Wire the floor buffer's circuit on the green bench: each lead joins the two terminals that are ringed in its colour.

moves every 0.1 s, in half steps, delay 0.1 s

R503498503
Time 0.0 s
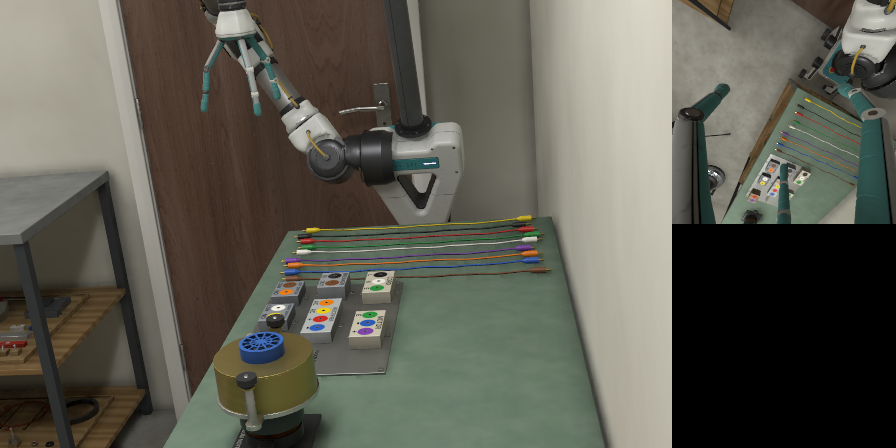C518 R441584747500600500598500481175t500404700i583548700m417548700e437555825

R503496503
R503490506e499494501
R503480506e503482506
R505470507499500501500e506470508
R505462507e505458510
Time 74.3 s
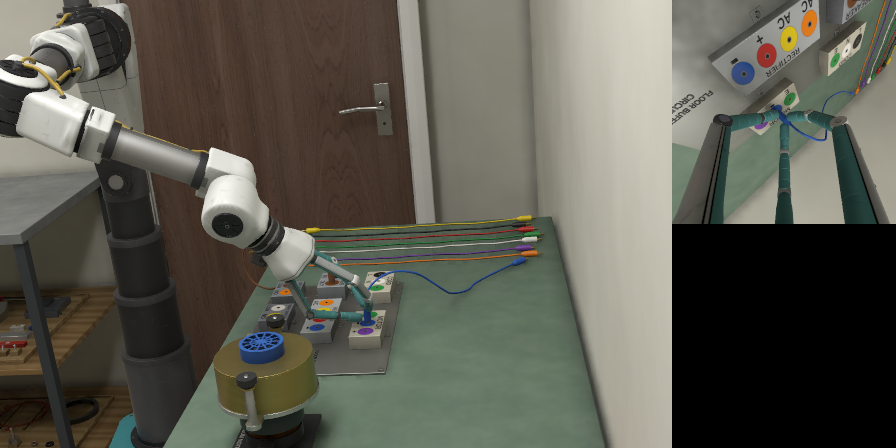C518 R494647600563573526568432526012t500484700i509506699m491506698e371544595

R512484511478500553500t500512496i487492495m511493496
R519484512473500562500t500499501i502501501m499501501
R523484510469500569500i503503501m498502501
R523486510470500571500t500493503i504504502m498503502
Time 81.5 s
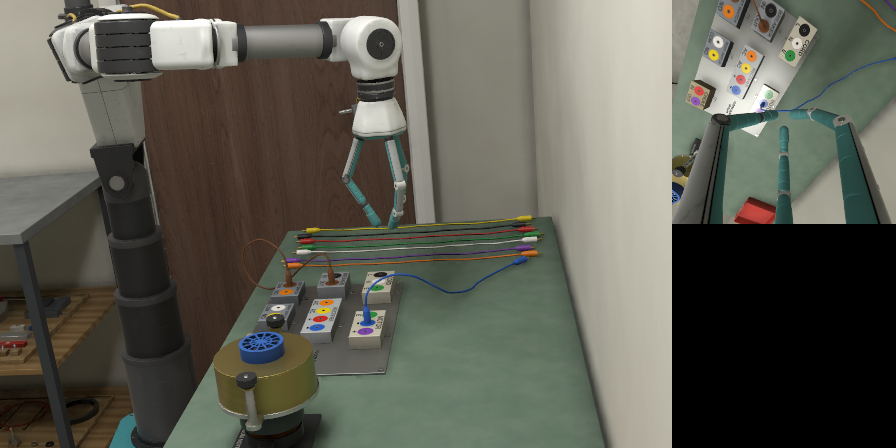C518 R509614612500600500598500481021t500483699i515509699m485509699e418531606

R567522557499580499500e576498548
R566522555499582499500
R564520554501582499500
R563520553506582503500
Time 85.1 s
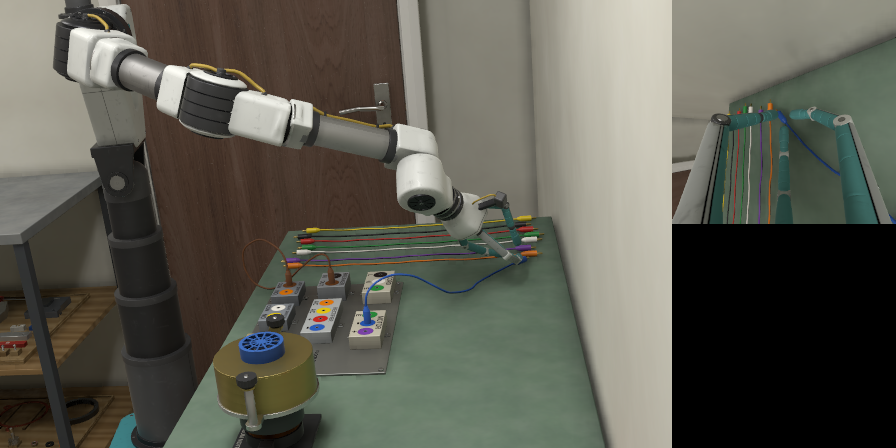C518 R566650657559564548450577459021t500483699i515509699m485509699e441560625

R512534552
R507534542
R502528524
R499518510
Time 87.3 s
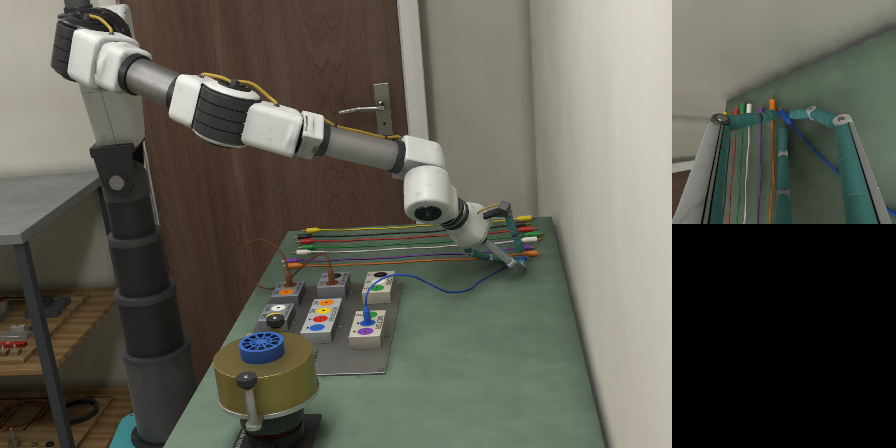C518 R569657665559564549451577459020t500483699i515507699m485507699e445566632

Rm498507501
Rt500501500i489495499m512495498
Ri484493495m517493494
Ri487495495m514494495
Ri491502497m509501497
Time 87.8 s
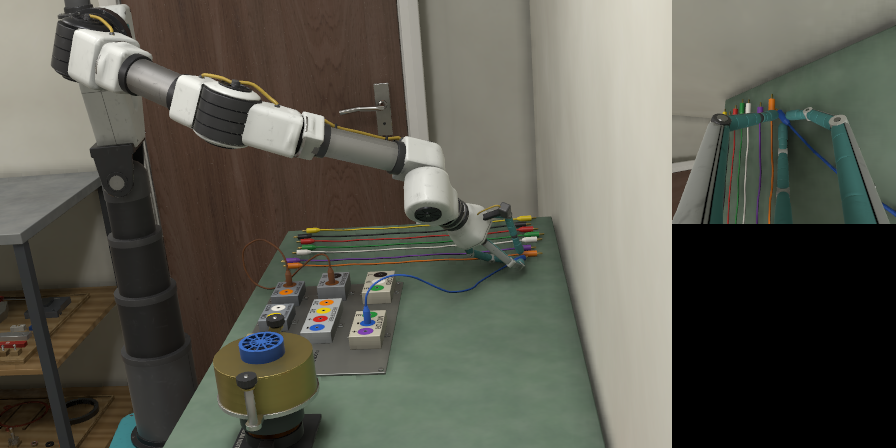C518 R569658666559564549451577459012t500484699i510502699m490502698e445566632

Ri491504498
hold
Rm508501498
hold
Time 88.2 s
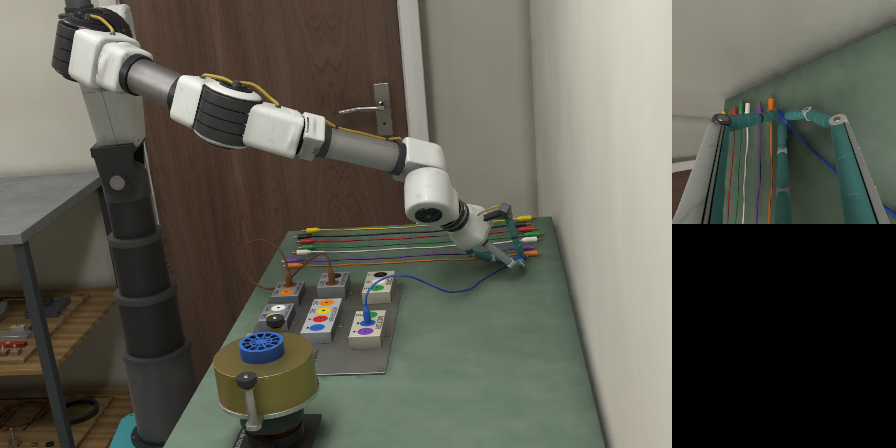C518 R569658666559564549451577459011t500484699i510502698m490502698e445566632

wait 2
R496490502
R496482502e504488498
R496470502
R497464503
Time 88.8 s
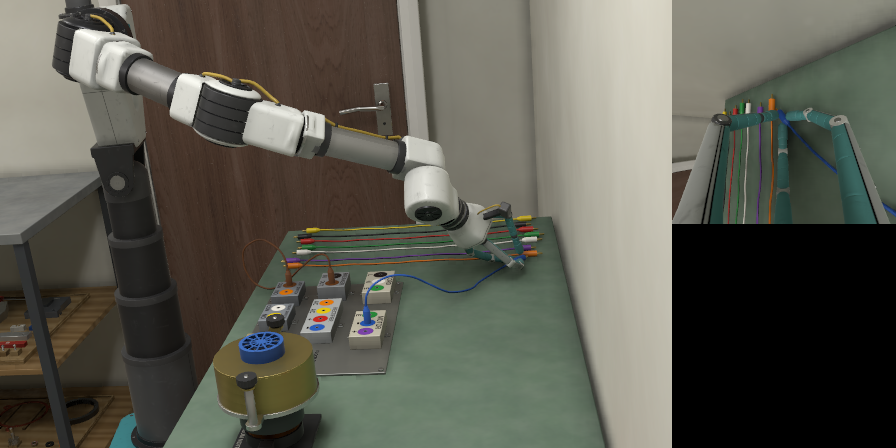C518 R569657666559564549451577459012t500484699i510505698m490504698e445566632

R496464504
R497470503
hold
R497488503
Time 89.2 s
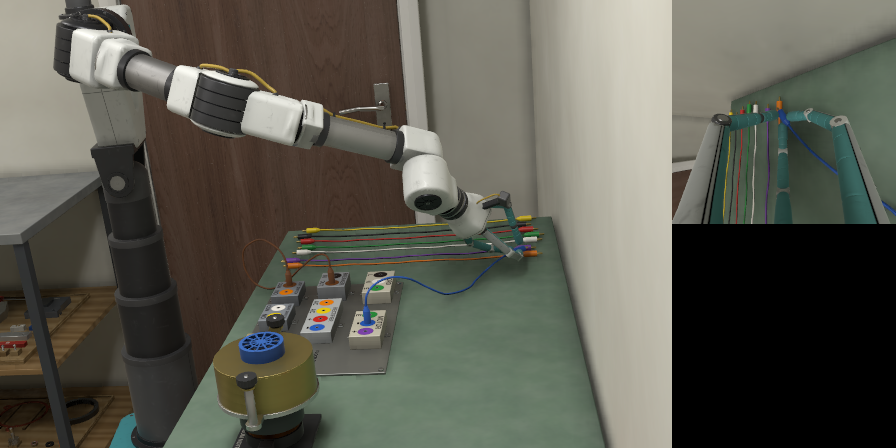C518 R569652666559564549451577459012t500484699i510505698m490504698e445561629

hold
hold
hold
R497508503
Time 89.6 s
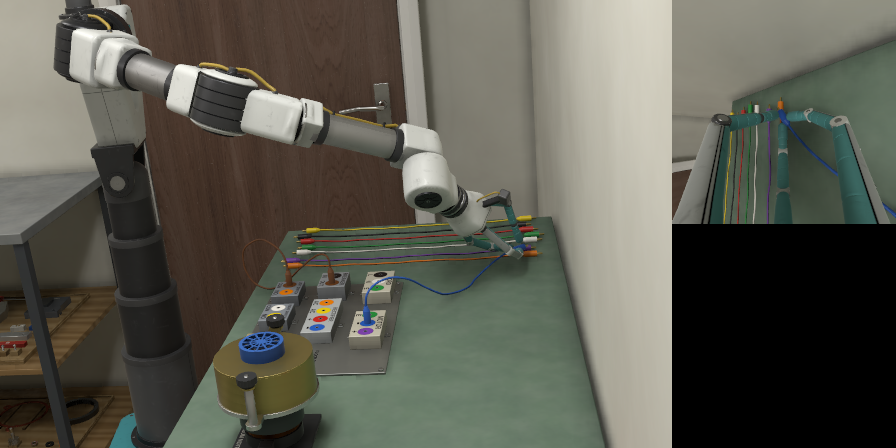C518 R569652666559564549451577459012t500484699i510506698m490504698e445560629

R497518503
R496526504
R496524502
R496516502
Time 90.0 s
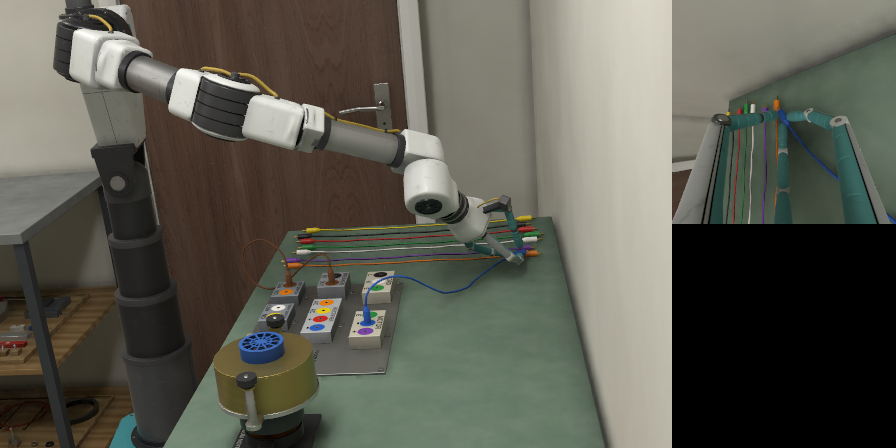C518 R569655666559564549451577459012t500484699i510506698m490503698e445563630

R496510502
hold
hold
hold
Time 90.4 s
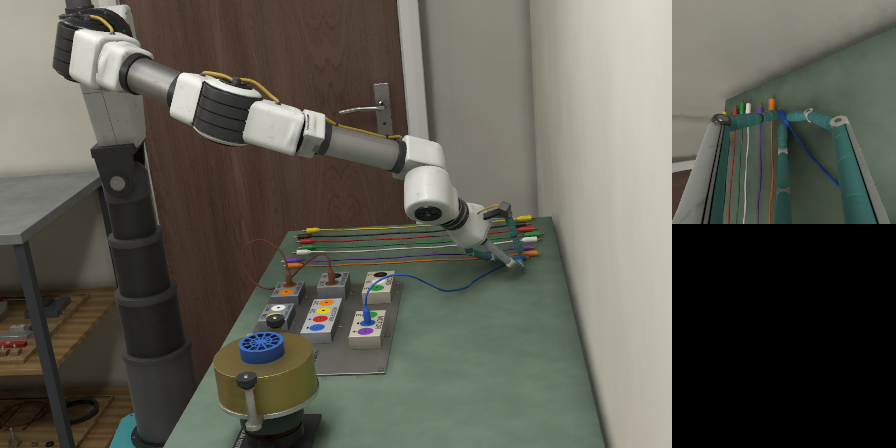C518 R569658665559564549451577459012t500484699i510505698m490503698e445565631

Ri496500499m504500499
Ri499500500m500500501
Rt500499500i501501500m499501500
Ri501501500
R497492506499500501500
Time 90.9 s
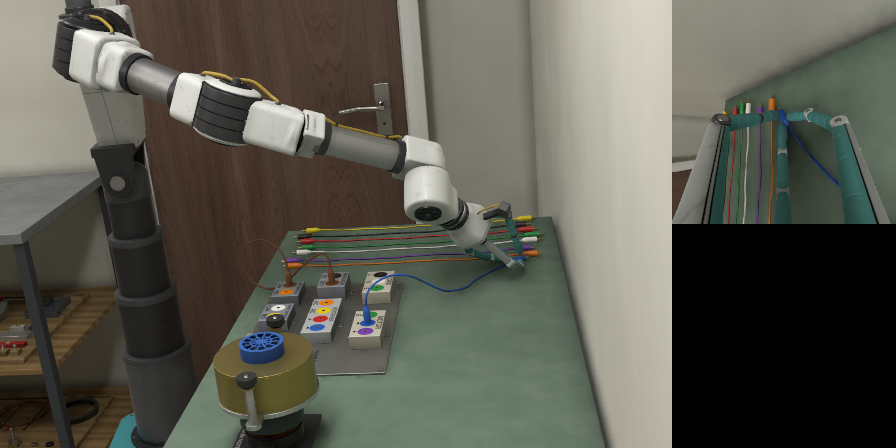C518 R569658665559564549451577459014t500484699i510505698m488504699e445565631

R497488506
R497484506497500503500t500501500i501502500
R497484506
hold
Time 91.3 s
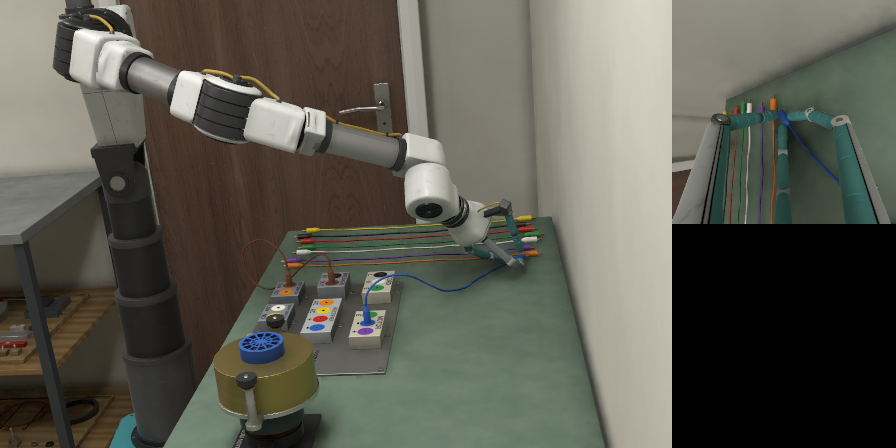C518 R569657666558565549450576458015t500483699i511506698m488505698e446564631

Ri502501500m498501500
Rt500499500i502501501m498503501
Ri502501501m497503501
Ri502501501
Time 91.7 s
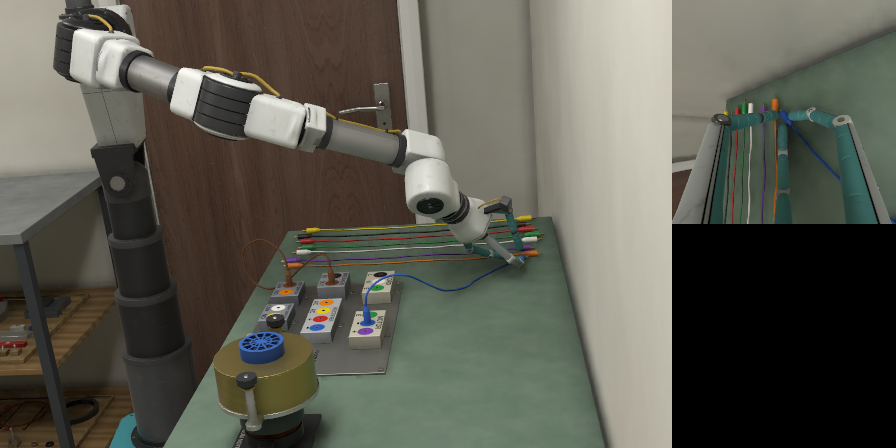C518 R569656666558566549450576458017t500484699i513508698m487506698e446563631

Rm499501500
Rm499501500
hold
Rt500501500i486492495m514492495
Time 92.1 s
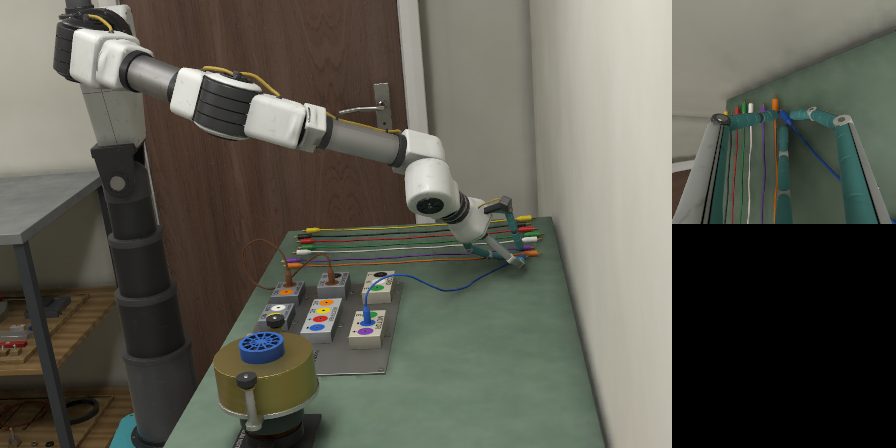C518 R569656666558566549450576458021t500483699i514509699m485508699e446563631

Rm514492496
Ri487492496m513493496
Ri489494497m511496497
Ri492497498m508497498
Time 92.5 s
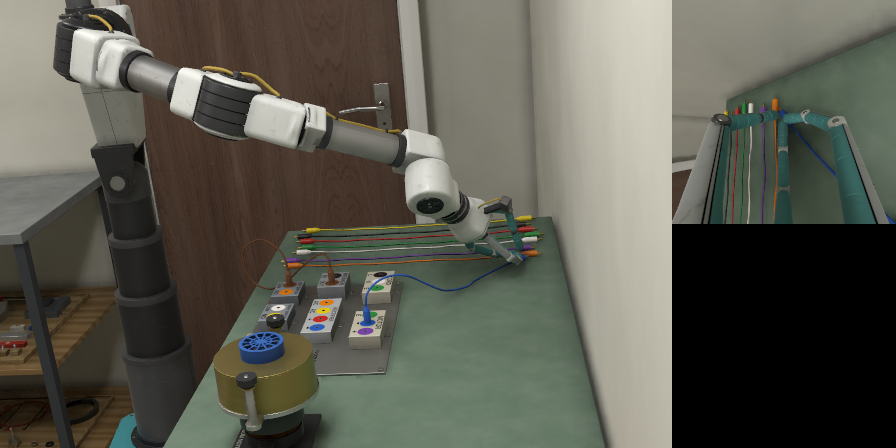C518 R569656666558566549450576458004t500484699i505501696m495501696e446563631

Ri493498498m507498498
Rm507499498
hold
hold
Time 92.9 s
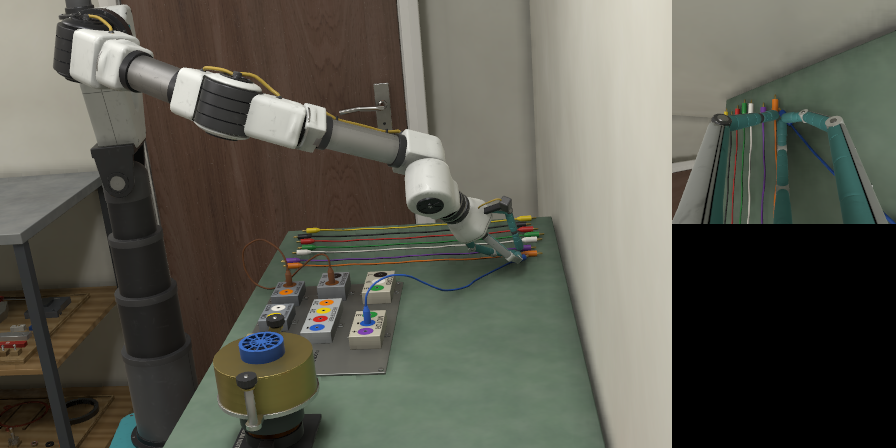C518 R569656666558566549450576458004t500484699i504500697m495499697e446563631

hold
Rt500499500i511509503m490510503
hold
R497494503
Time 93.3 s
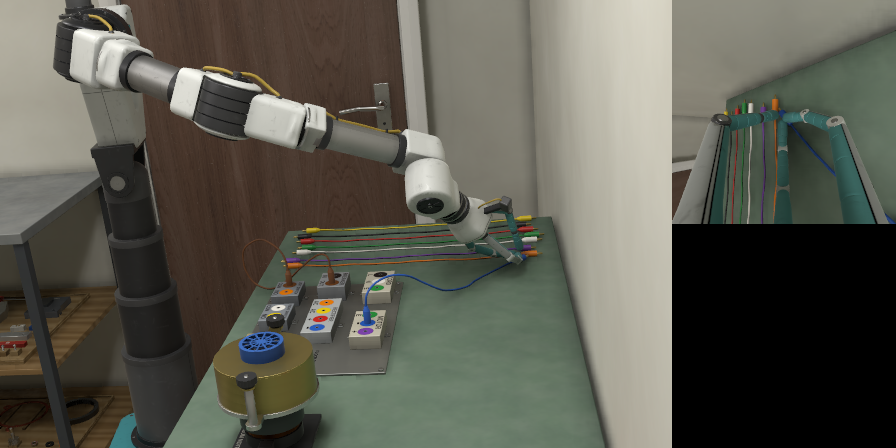C518 R569656666558565549450576458010t500484699i508504698m492503698e446563631

R496494502m496503501
R497492503
hold
R497494503
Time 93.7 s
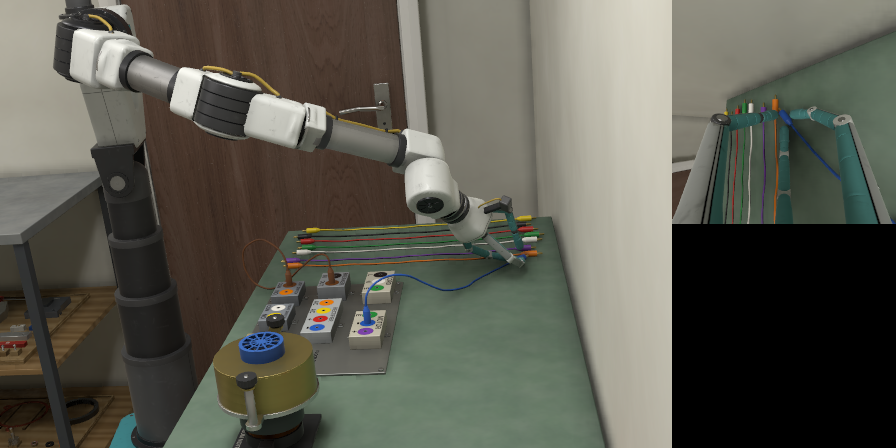C518 R569656666558566549450576458021t500483699i515508700m485509700e446562631

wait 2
R496500504
R496502504
R496502510
R496500513500504497500
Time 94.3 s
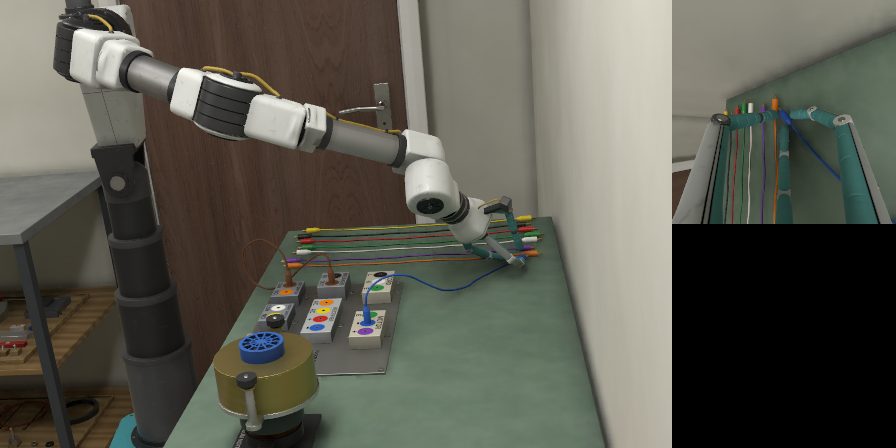C518 R569656666558566549450576458021t500483699i515508700m485509700e446563631

R496504513
R495508509
R496508504
R496508504i500501500
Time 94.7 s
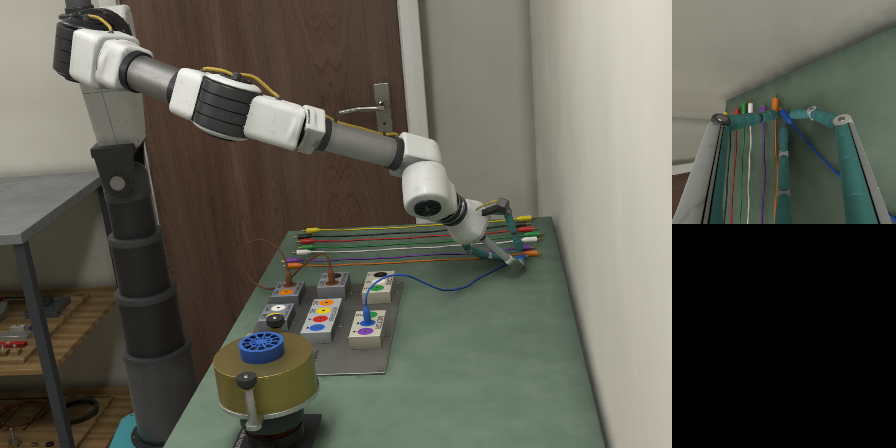C518 R569657667560565548450576459020t500483699i515507699m486507699e446563631

hold
Ri500503501
Ri500504501m499504501
Ri500505501m498505501
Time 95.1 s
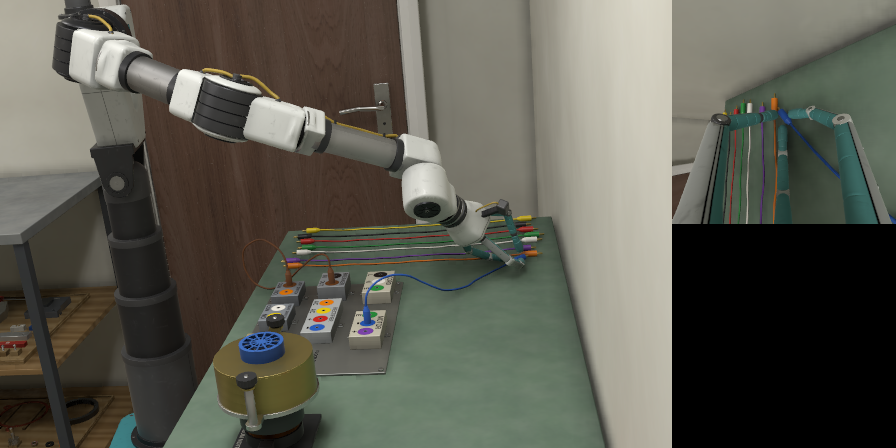C518 R569658667560565548450576459019t500483699i514506699m486505699e446564631

R496504504m498506501
Ri501506501
Rt500501500i484494495m516494495
hold
Ri488495496m512495496
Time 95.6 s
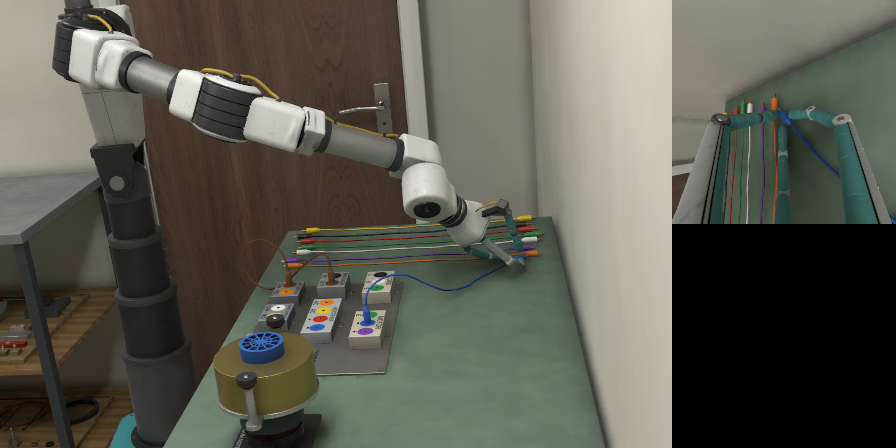C518 R569658667560565548450576459016t500483699i512506698m488505698e446564631

Ri491501498m509501498
Rm509503498
Ri491502498
hold
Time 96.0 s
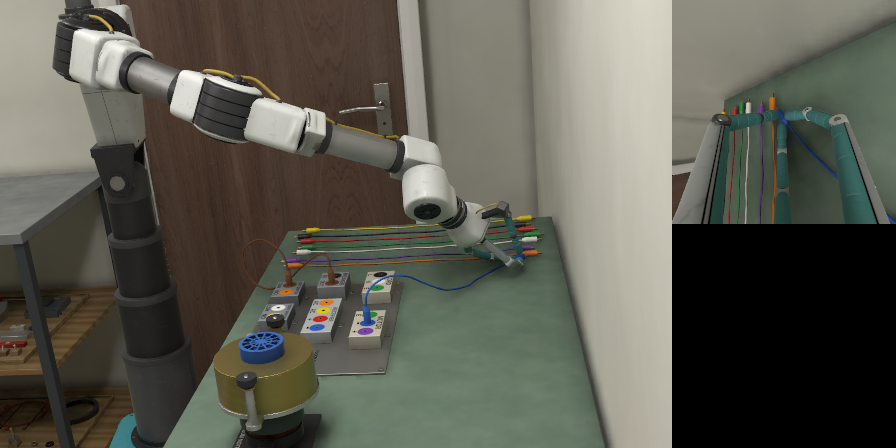C518 R569658668559565548450576459011t500484699i510502698m490502697e446564632

hold
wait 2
R497490503
R497482503
R497472503
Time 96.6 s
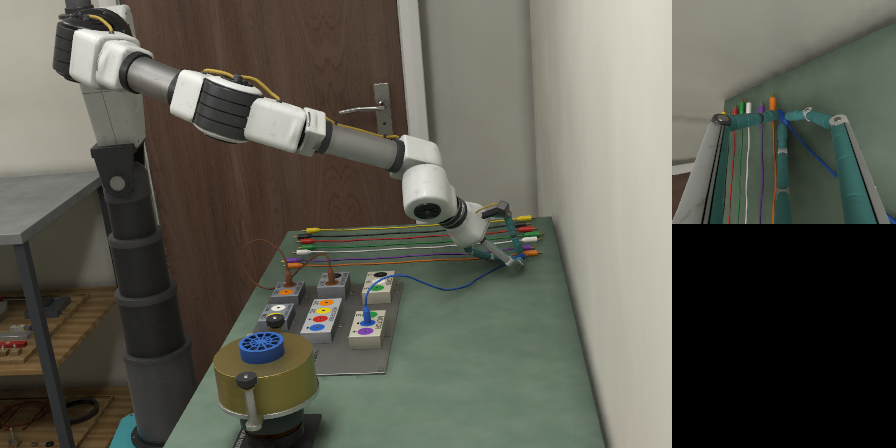C518 R569658668559565548450576459011t500484699i510503698m490503697e446564631

R497464503501500499500
R497464503
R496470502
hold
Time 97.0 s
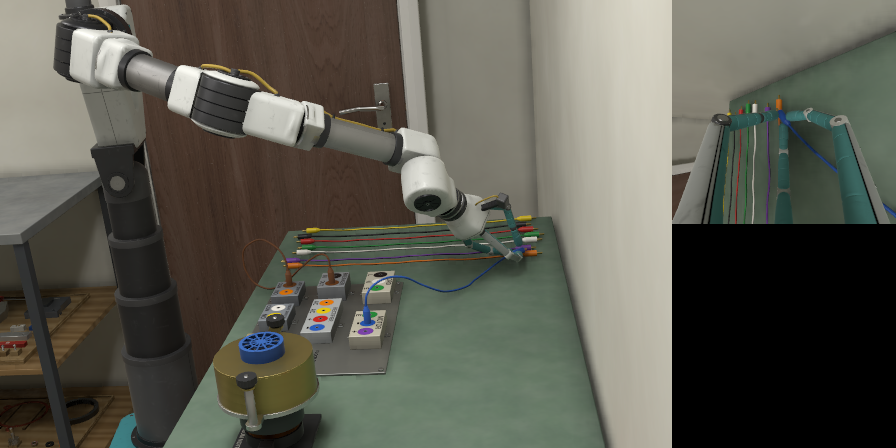C518 R569654668560564548450577459012t500484699i510505698m490505698e445561630

hold
hold
hold
R494472500
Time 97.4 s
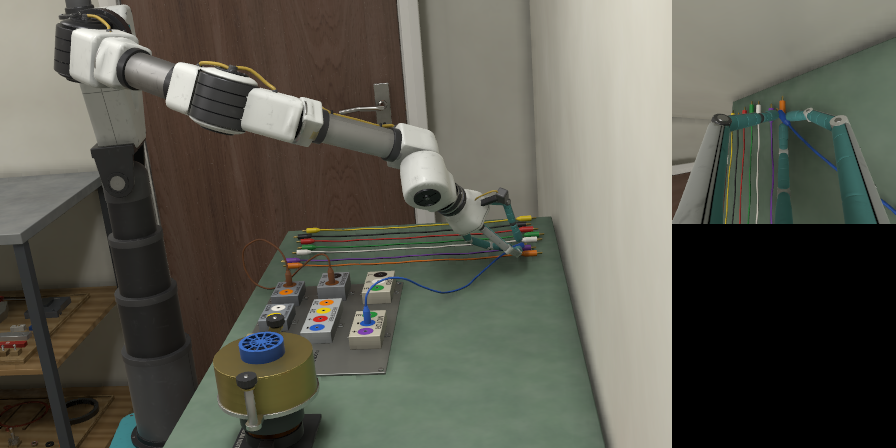C518 R569652668560564548450577459012t500484699i510505698m490505698e445560629

R490444499499498501500e495464485
R487408493496484504500e498450485
R485386489491470510500
R481378485485454516500
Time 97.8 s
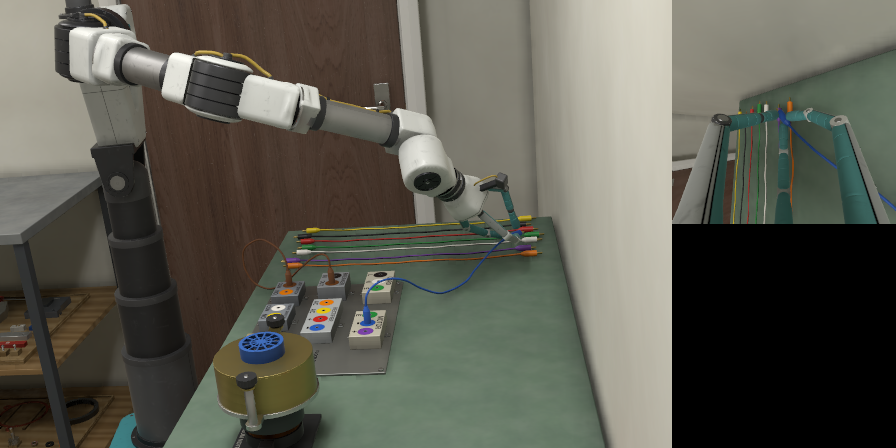C518 R568643667557566550451575456012t500484699i510505698m490505698e444554626

R477378481481446521500
R462390473478440521500
R449406467474438519500
R435430462470436518500
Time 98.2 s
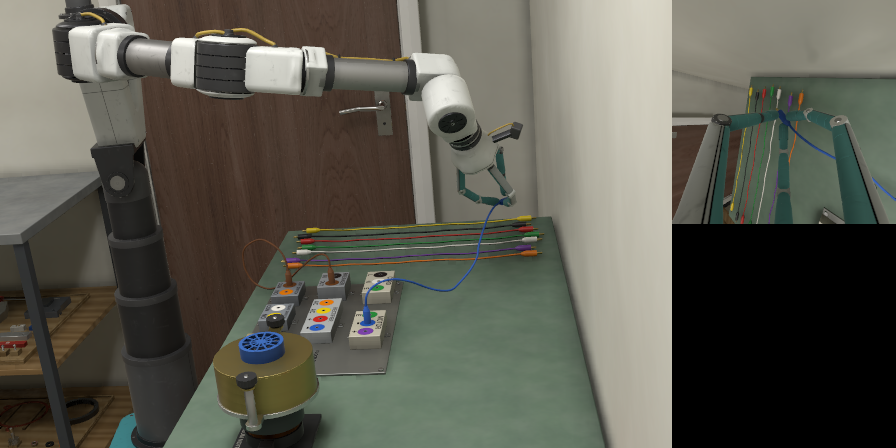C518 R563625663533576556461565435012t500484699i510505698m490505698e448546630

R426450456468434517500
R422468455465434514500e539472555
R422482455464432510500
R420490457461432507500
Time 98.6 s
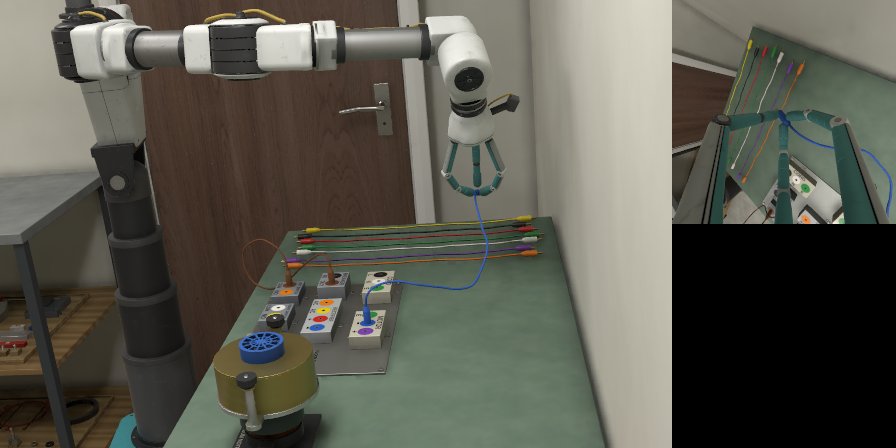C518 R550618655506588548485548414012t500484699i510505698m490505698e454540637

R420492457462430503500
R421494459462430500500
R421494459463430496500
R419496461461430492500e442466436
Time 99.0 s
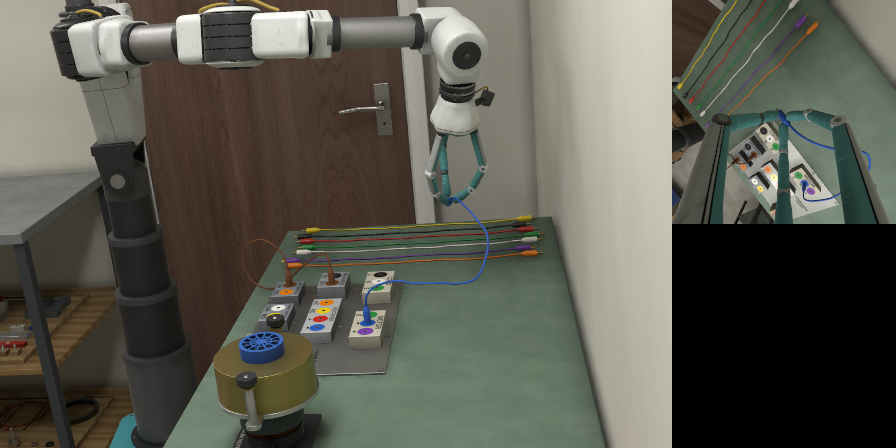C518 R536618645490596526522527406012t500484699i510505698m490505698e452535634

R419494461463430487500
R416496461465430484500
R416496461468430481500
R415498460471430479500
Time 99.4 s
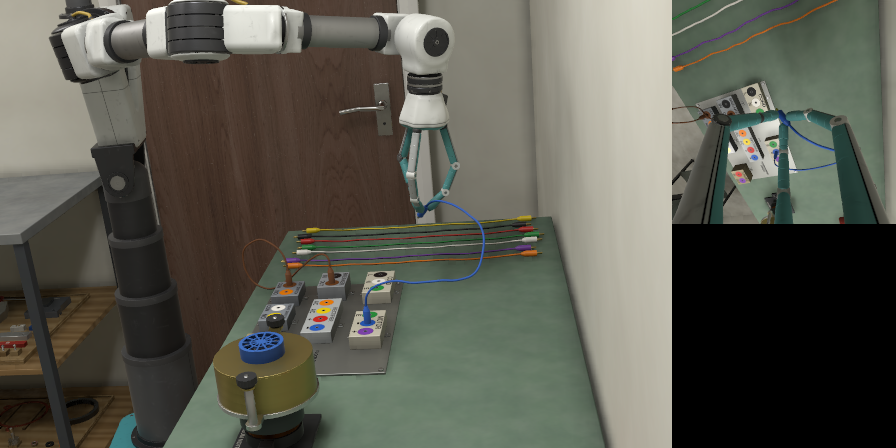C518 R523618636493600501559505419012t500484699i510505698m490505698e440529622

R415498460472430474500
R411500458476430473500
R409500457478430471500
R408500453480430468500
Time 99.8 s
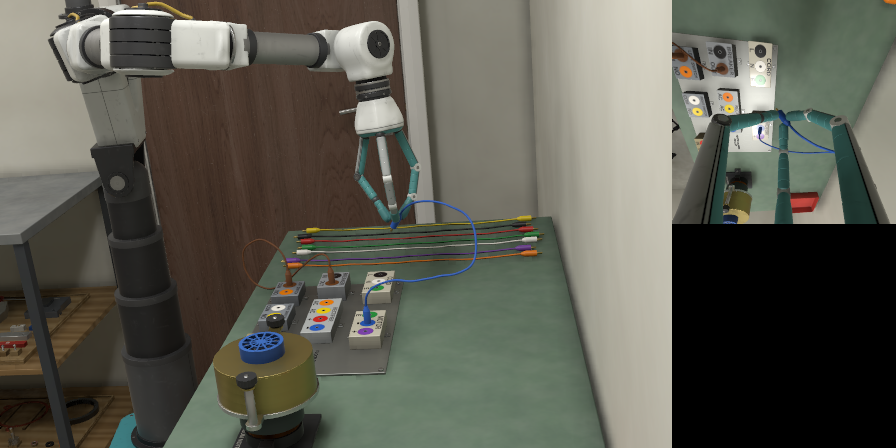C518 R510618627511598485585483450012t500484699i510505698m490505698e420531607

R407498450484430467500
R404498447489432465500
R403500446493434463500
R401500442496434463500e269564499
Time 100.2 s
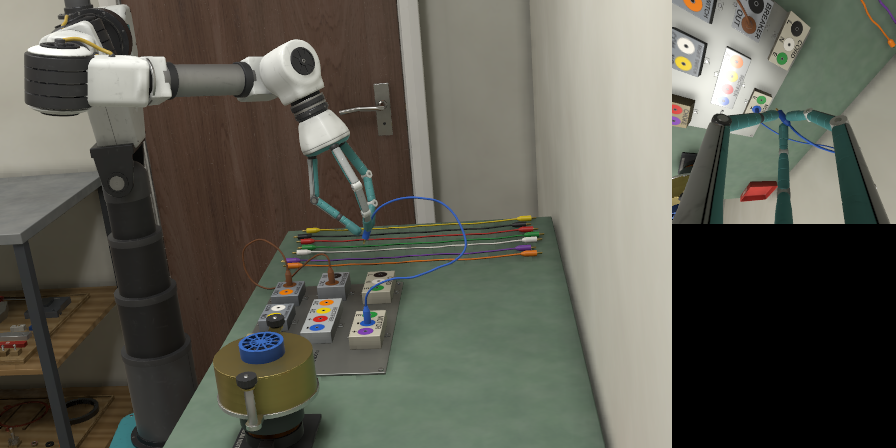C518 R497618618536592486592462489012t500484699i510505698m490505698e390539596

R400504438499436463500e274566523
R397516435500438465500e294556541
R400536435504442466500e326542549
R414568443504452469500e376526543
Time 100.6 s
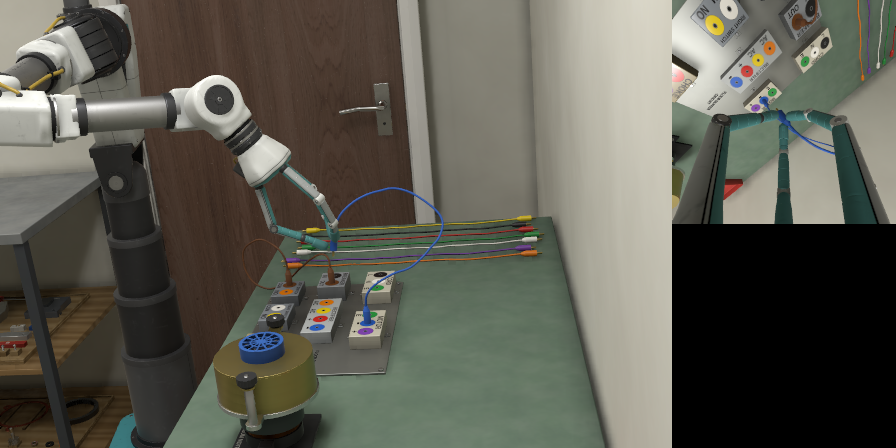C518 R482619609557582503580444522012t500484699i510505698m490505698e353549598

R434592453505466472500e422518531
R459606473502480480500e471512514
R480604487e503508500
R493582496
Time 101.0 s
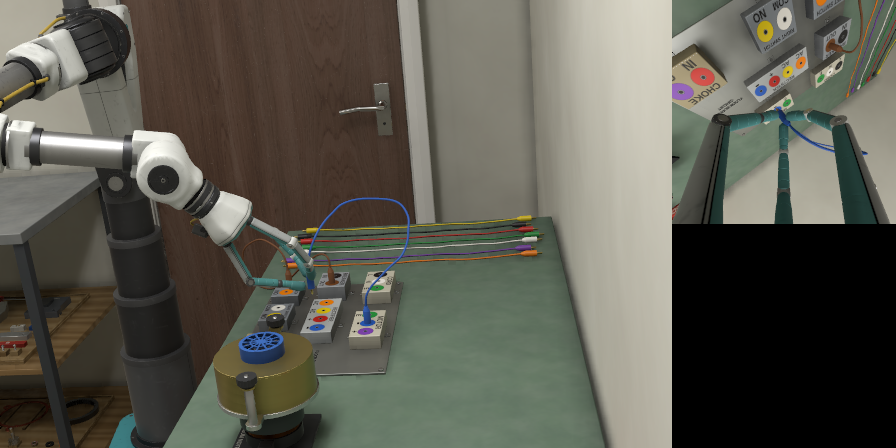C518 R472633602567573517565432534012t500484699i510505698m490505698e336553604

R499558501
R500532503
hold
hold
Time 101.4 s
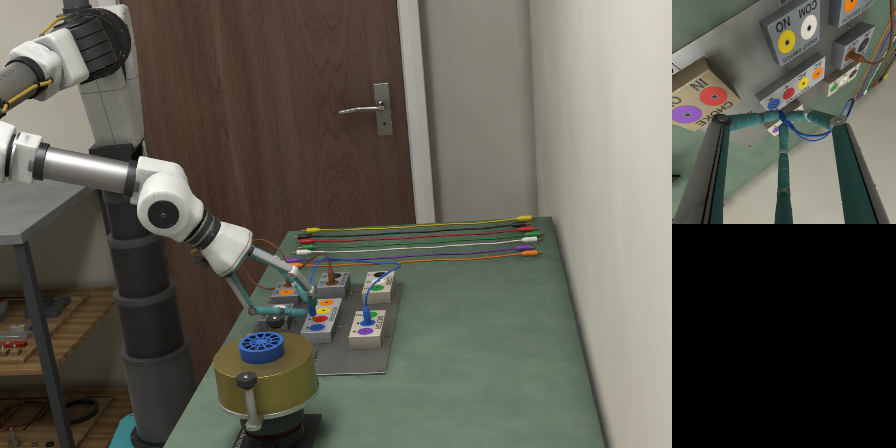C518 R471643601567572518564432535012t500484699i510505698m490505698e338554603

R499498504
hold
hold
hold
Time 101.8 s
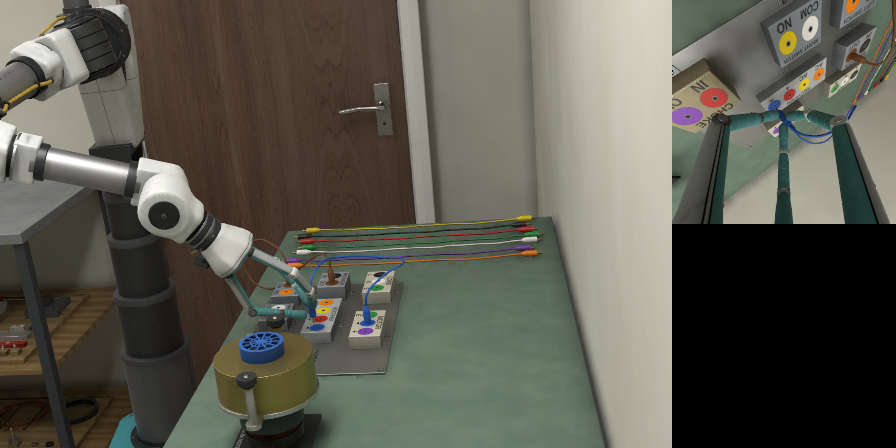C518 R471644601567572517564432535012t500484699i510505698m490505698e339554603

hold
hold
R503498506
R503500506
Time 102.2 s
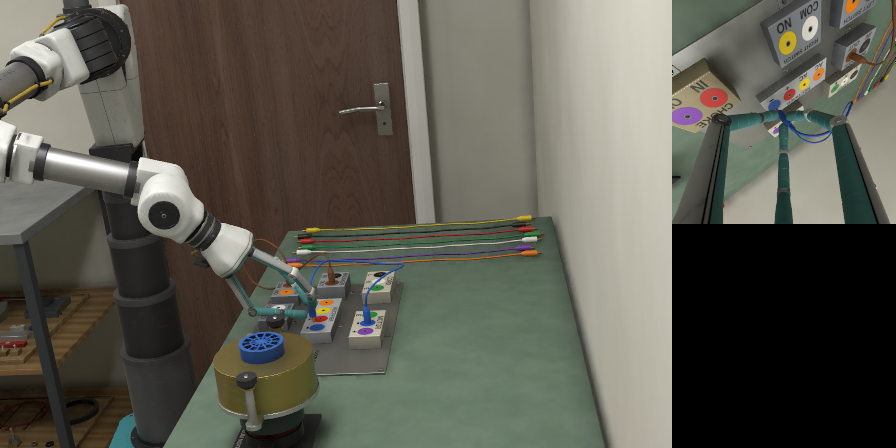C518 R471644601567572517565432535012t500484699i510505698m490505698e339554603

hold
hold
hold
hold
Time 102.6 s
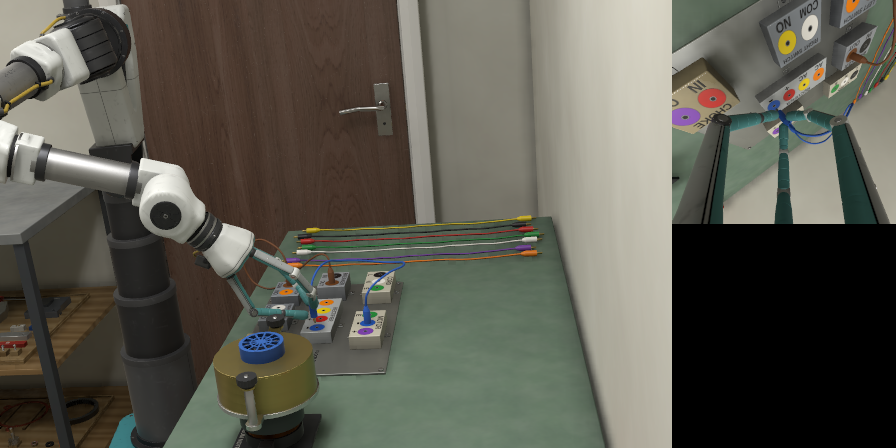C518 R472644602567572517565432535012t500484699i510505698m490505698e339554602

R500504503503500497500
R499512501505500494500e511490494
R500514500e519486491
R501510501e521480489
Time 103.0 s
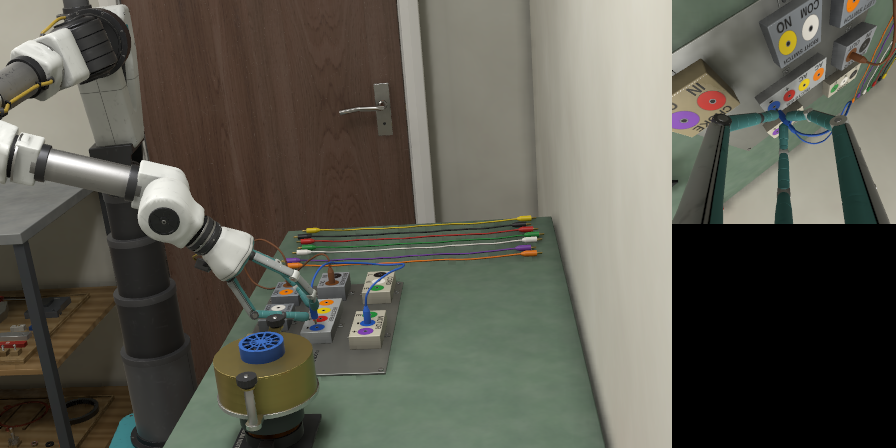C518 R472645602568571519563430534012t500484699i510505698m490505698e340553602

R506504503e519484491
R504504504e519482491
R502506504e515484492
R499506504e518486492
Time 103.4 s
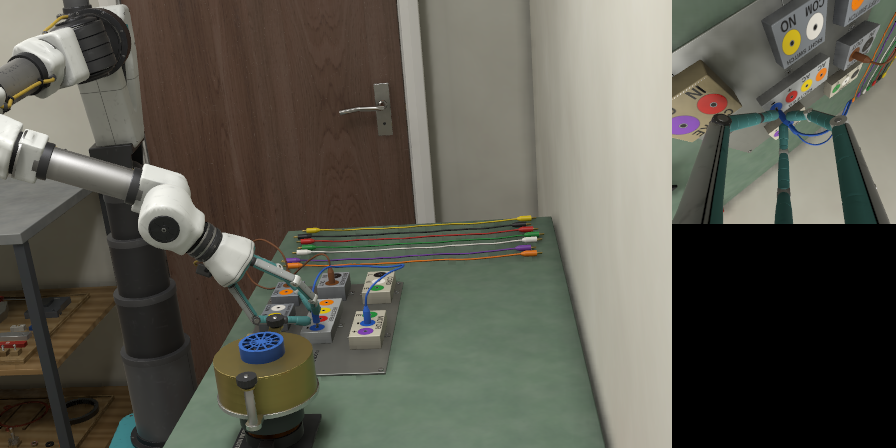C518 R472647601569570519563429533012t500484699i510505698m490505698e342550601

R499508504e514488494
R497508503
hold
R499504504500500500500
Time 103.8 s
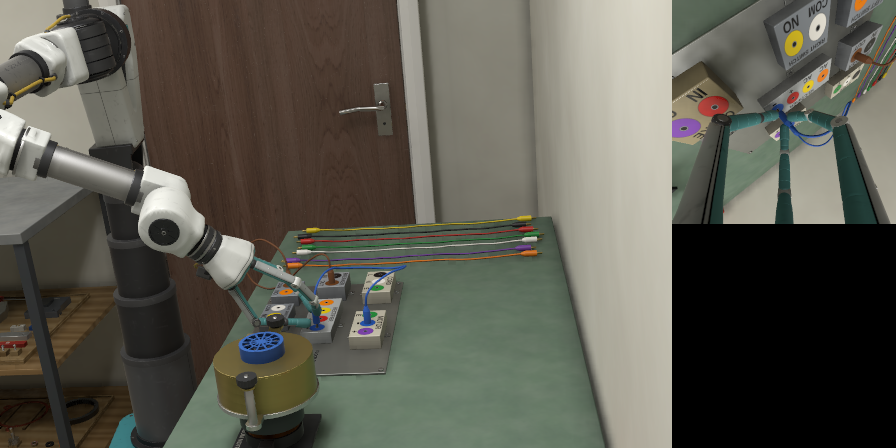C518 R472647601569570519562429533014t500484699i510507698m490507698e344548600

hold
hold
hold
hold
R502504504
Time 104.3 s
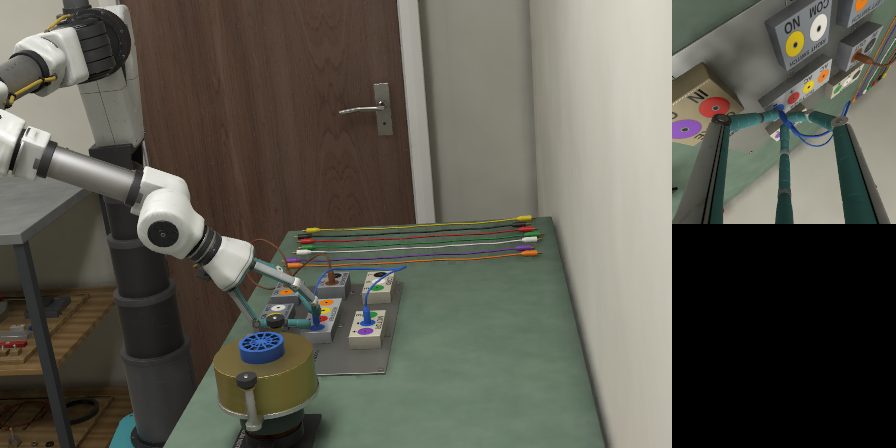C518 R472648601569570519562429533014t500484699i510507698m490507698e344548600

R500504503
R499506501
R496506502
R496506504
